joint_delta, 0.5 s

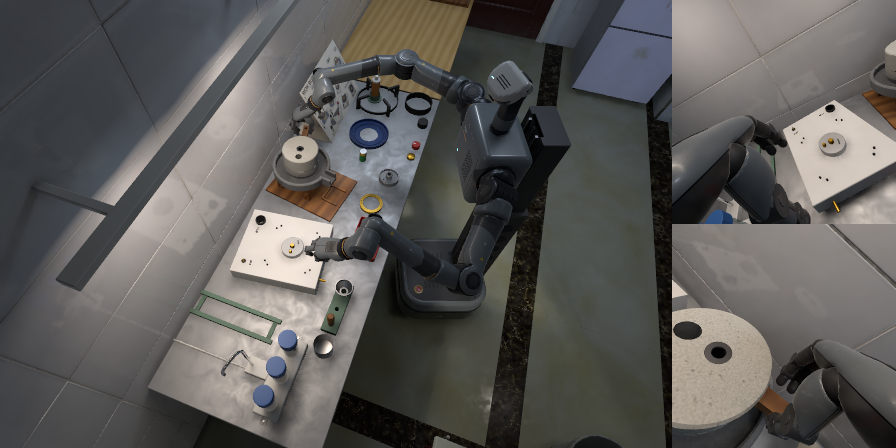R joints 79 60 -76 60 -98 57 -152, 732 -262 1053, -6 1 -100, 99 -11 -6, 35, tips 17 21 123, 26 73 125, 6 73 125, -13 40 67. L joints 30 65 -2 101 73 -78 14, 620 373 1143, 3 -17 -99, -98 19 -6, 82, tips 17 0 124, 28 -99 125, 6 -99 124, -13 -40 67. Torso joints 705. Base. Camera 590 980 2293, 0 -53 -85, -100 0 0

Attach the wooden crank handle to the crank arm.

R499628522615542553472501t499500500i500500500m500500500r500500499 L417498489477407569519462t500483500i498522500m500524500r500501500
